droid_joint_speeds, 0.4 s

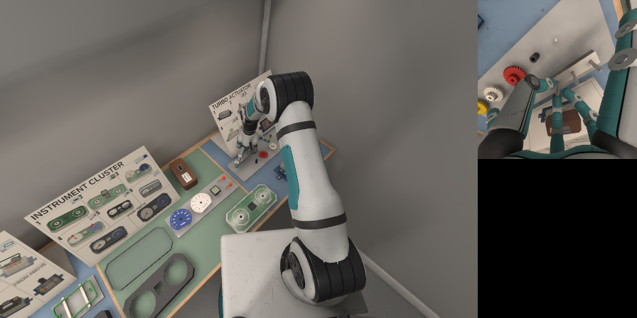R joints -7 56 87 1 36 -32, 646 77 906, 0 1 -100, 78 62 1, 16, tips 0 -16 146, 113 -37 129, 10 13 146, -10 13 146, -113 -37 129. Torso joints 829. Camera 15 181 1763, 56 -5 -83, -9 -100 0

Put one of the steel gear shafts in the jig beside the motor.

[0.00, 0.00, 0.01, 0.00, -0.01, 0.00, 0.94, 0.000, 0.012, 0.000, 0.000, 0.000, 0.000, -0.005, -0.008, 0.000, 0.008, -0.008, 0.000, 0.000, 0.000, 0.000, 0.000]
